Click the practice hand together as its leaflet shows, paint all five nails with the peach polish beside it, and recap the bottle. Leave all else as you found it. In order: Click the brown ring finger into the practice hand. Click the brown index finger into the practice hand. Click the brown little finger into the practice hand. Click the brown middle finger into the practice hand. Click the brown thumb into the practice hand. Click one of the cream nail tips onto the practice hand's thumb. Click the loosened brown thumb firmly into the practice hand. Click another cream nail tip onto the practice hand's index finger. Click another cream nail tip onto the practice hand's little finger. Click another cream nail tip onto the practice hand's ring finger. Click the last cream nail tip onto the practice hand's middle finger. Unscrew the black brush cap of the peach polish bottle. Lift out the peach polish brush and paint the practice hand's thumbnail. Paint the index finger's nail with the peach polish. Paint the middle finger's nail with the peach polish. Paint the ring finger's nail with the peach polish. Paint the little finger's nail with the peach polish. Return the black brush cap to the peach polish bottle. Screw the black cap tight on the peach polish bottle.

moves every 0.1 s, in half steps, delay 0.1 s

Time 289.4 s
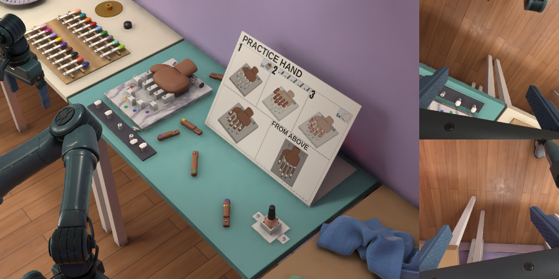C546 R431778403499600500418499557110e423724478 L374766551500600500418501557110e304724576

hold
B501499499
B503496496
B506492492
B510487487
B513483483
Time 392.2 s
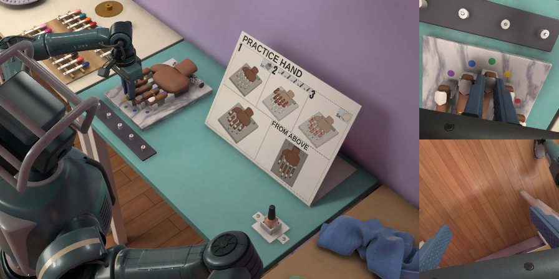C546 R471778326500600501459499591110e503724394 L432803594500600500437500578014e358755584

L500522500
L500522498498500500500
L500512498
L500500498
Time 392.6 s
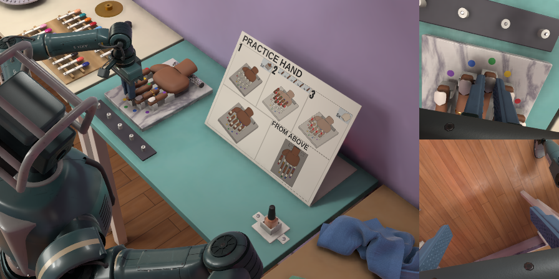C546 R471779325500600501459499591110e503724394 L432803594501600501437500577014e357755584

L500498498
hold
hold
L500498498500500500510
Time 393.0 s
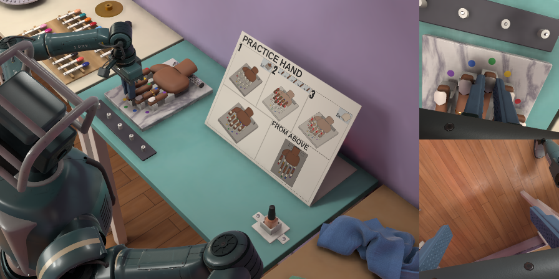C546 R471778326500600501460499591110e503724394 L432803594500600500437500577014e358756584

L500498498500500500508
L500498500
hold
L500496500
L500480500
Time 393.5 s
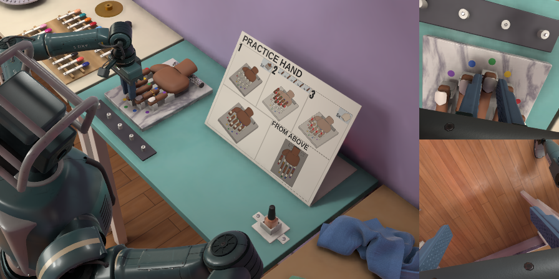C546 R471778326500600501459499591110e503724394 L432803594500600500437500577022e358755584

L504464497
L524464476500506500500
L546474448500512500500
L565486427500518500500
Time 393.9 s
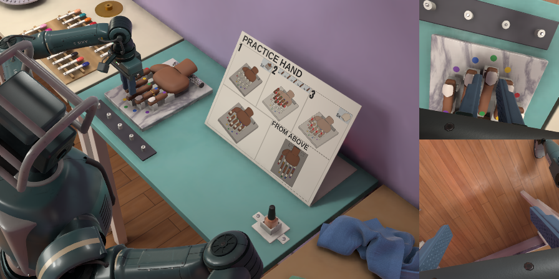C546 R471778326500600501459499591110e503724394 L435797590500600500439500579022e362755586

L576494415498520500500e580488520
L581498408498520500500e594484517
L580496406500522500503e601480512
L580496406500522500500
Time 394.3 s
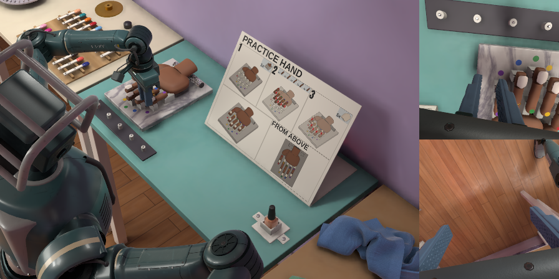C546 R471778326500600500459499591110e503724394 L450795572500600500451500587023e381752589

L581496408500522498500
L581498408498522498500
L581498408498522500500
L582498406500520500500
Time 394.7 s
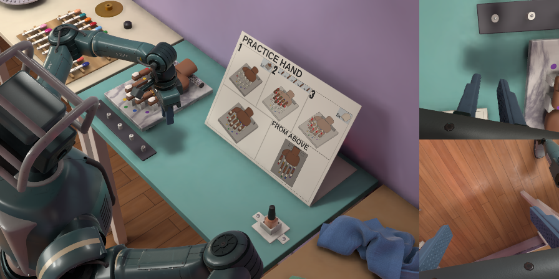C546 R471778326500600500459499591110e503724394 L465794555500600500463500593025e398750588

L580498406500520498500e611486462
L581496408500522498500
L581496410500522498503
L581496408498522498500
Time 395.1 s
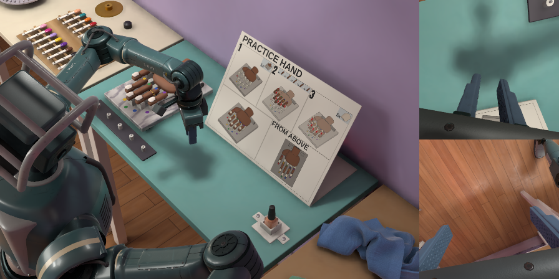C546 R471778326500600500459499591110e503724394 L481794536500600500478499598025e422748580

L581496408498522498500
L581496408500522500500
L582498408500522500500
L582498408500522498500
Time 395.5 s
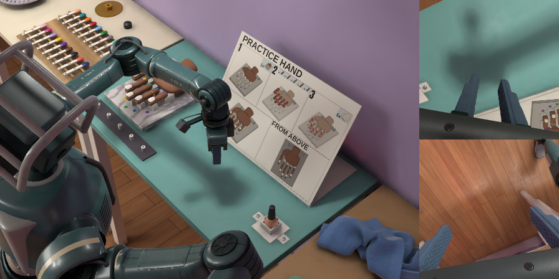C546 R471778326500600500459499591110e503724394 L498793516499600500494500600028e442747565

L582496408500522498500
L583496410500520498500
L581496410500520498503
L574496419500520498500
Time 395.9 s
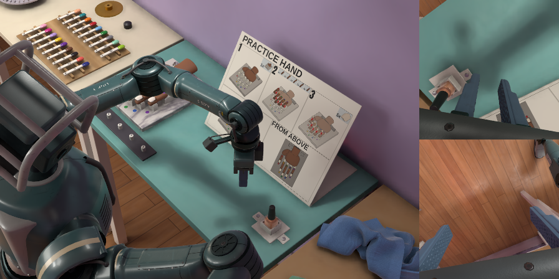C546 R471778326500600500459499591110e503724394 L515792496499600500509500600028e457746543

L566496429500518498500
L550498447502514498500
L537498464502508498500
L520498485500504498500
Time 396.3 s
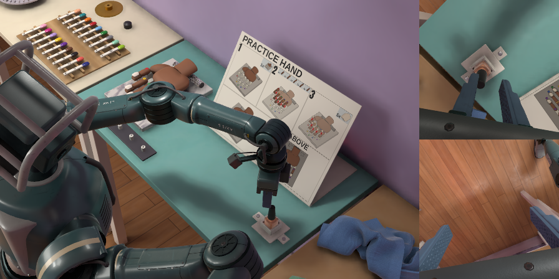C546 R471778326500600500459499591110e503724394 L528792480499600500522500598031e463746518

hold
hold
hold
L500516500
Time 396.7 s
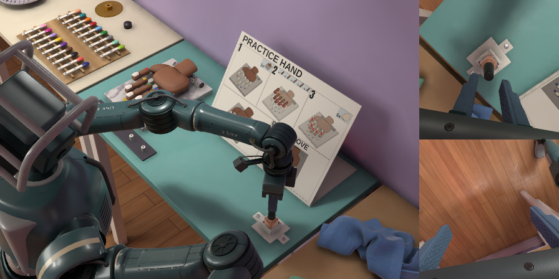C546 R471778326500600500459499591110e503724394 L530791479499600500523500597031e464746512

L498534500500502500500
L496546501500504500500
L496546501
L498542500
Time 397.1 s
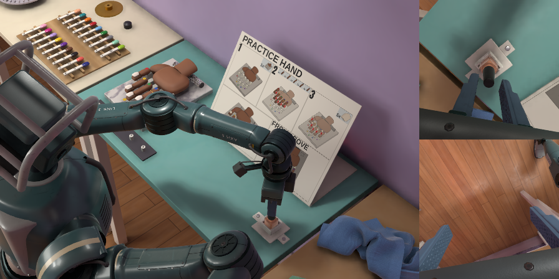C546 R471778326500600501459499591110e503724394 L530797478500600500525500597031e464749514

L500536500
L500522500
hold
hold
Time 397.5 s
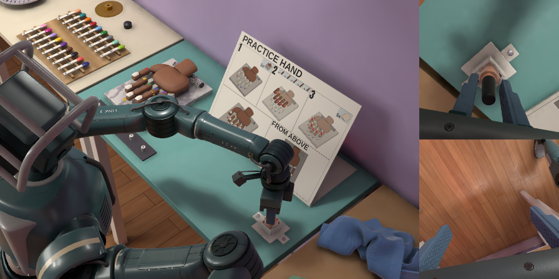C546 R471778326500600501459499591110e503724394 L529805479500600500525500597031e464753515

L500500500500500500477
hold
hold
hold
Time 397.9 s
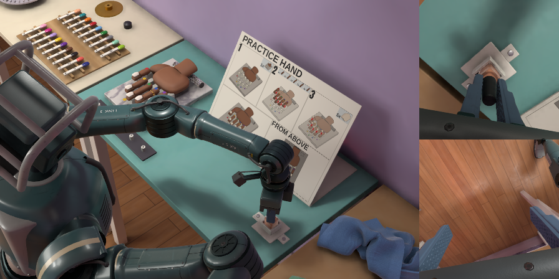C546 R471778326500600501459499591110e503724394 L529805479500600500525500597018e464753515

L500500500500496500500
L500500500500472500500
L500500500500446500500
L500500500502416500500
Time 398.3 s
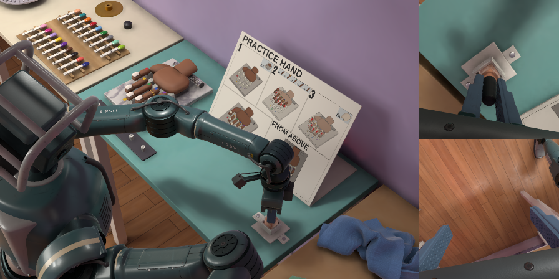C546 R471778326500600501459499591110e503724394 L529805478500600500513501599018e464753515

L500500500502394500500
L500500500502386500500
L500500500502386500500
L500500500502386500500
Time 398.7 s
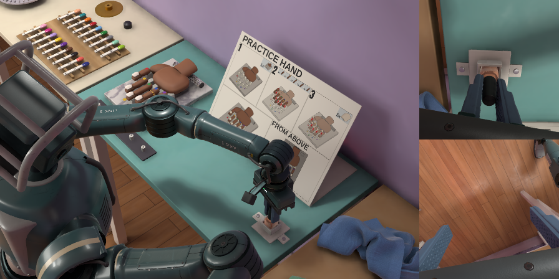C546 R471778326500600501459499591110e503724394 L529804478500600500444500583018e464752515

L500500500500386500500
L500500500500388500500
L500500500502388500500
L500500500502386500500
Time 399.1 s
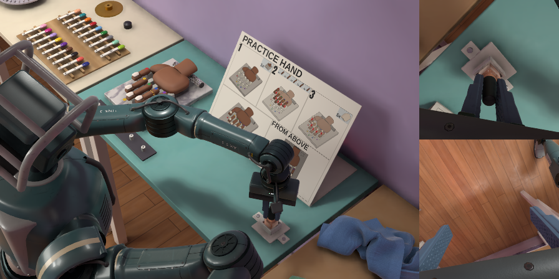C546 R471778326500600501459499591110e503724394 L529804478500600500401500516018e464752515

L500500500502386498500
L500500500500386498500
L500500500500388500500
L500500500500388500500
